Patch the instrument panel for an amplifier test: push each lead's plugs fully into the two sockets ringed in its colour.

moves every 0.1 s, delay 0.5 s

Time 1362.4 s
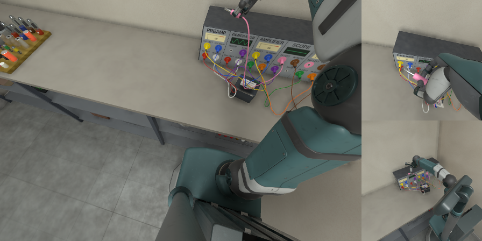C566 R552574381457590501562528574002t518535606i518558608m506545563e553530269

R521514481496505500500
R527518476495507501500
R527518476494507501500
R527518477494507501500
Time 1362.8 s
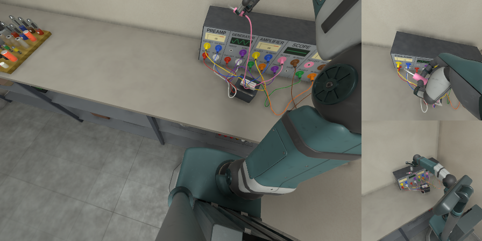C566 R553574381457590502562528573002t518535606i518558608m506545563e553530269

R528518477494507501500
R529517476495507501500
R529516476495507501500
R530515476495508501500
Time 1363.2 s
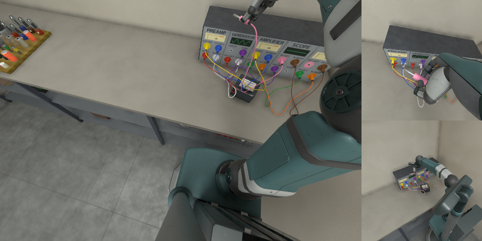C566 R560578375457590500566531568002t518535606i518558608m506545563e554530265

R531515476494508501500
R531514476494509502500
R531513476495509502500
R532512475495509502500
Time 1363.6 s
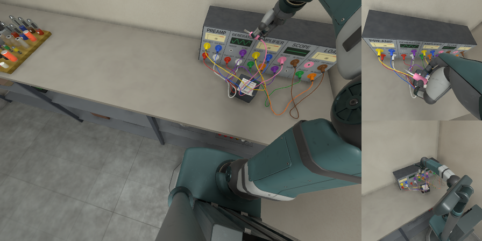C566 R570586365455589498572538558002t518535606i518558608m506545563e554529260

R532512475495509502500
R532511475495510502500
R531511475495510502500
R531511475496510502500
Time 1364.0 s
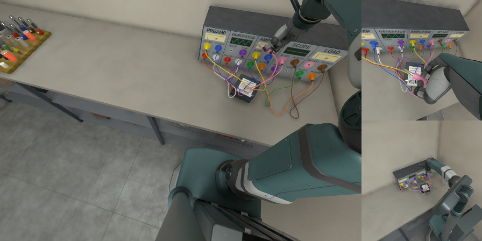C566 R582592355453588496578543545002t518535606i518558608m506545563e555529258

R532511475496511503500
R532511475495511503500
R529510476496510503500
R518507485
